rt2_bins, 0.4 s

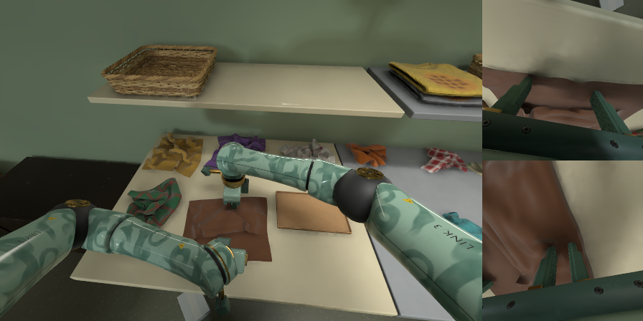R 473 63 853, 0 0 -100, 100 1 0, 19. L 315 67 836, 41 -1 -91, 2 100 0, 90. Base. Head 6 46. Camera 135 8 1406, 69 7 -72, 10 -100 0

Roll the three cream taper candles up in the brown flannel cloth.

0 129 128 128 128 128 128 212 117 132 128 128 144 123 47 128 128 128 128 128
